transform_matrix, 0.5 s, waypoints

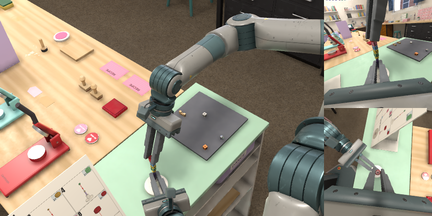R 503 237 967, 1 36 -93, 100 -1 0, 19. L 498 240 867, 81 -48 -34, -51 -86 -1, 9. Base. Camera -4 624 1833, 52 -46 -72, -73 -68 -8
right matrix: 0.010 1.000 0.005 0.503 0.935 -0.012 0.355 0.237 0.355 0.001 -0.935 0.967; gripper: 0.019
left matrix: 0.290 -0.510 0.810 0.498 -0.184 -0.860 -0.476 0.240 0.939 -0.011 -0.344 0.867; gripper: 0.009
base: 0.000 0.000 0.000

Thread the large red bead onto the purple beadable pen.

right matrix: 0.014 1.000 0.010 0.503 0.935 -0.017 0.354 0.237 0.355 0.004 -0.935 0.967; gripper: 0.032
left matrix: 0.292 -0.513 0.807 0.498 -0.187 -0.858 -0.478 0.240 0.938 -0.011 -0.347 0.867; gripper: 0.000
base: 0.000 0.000 -0.001
